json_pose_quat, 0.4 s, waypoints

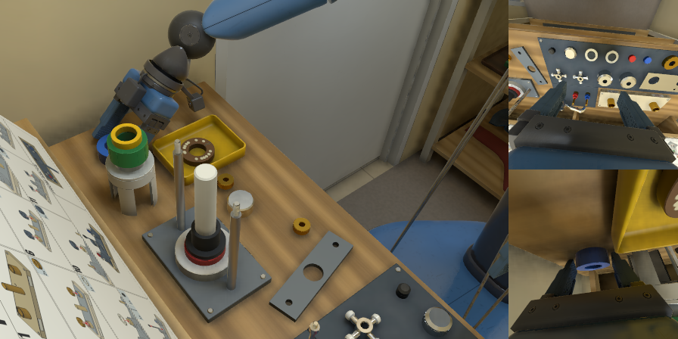R 714 -367 22, 71 7 -71, -10 100 0, 65. L 467 221 184, 28 0 -96, 0 100 0, 94. Base. Camera 916 297 703, -41 -54 -73, -84 54 6
{"right": {"position": [0.714, -0.367, 0.022], "rotation": [0.383, -0.046, 0.922, 0.018], "gripper": 0.065}, "left": {"position": [0.467, 0.221, 0.184], "rotation": [0.139, 0.001, 0.990, 0.000], "gripper": 0.094}, "base": [0.000, 0.000, 0.000]}

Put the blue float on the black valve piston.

{"right": {"position": [0.714, -0.367, 0.026], "gripper": 0.044}}
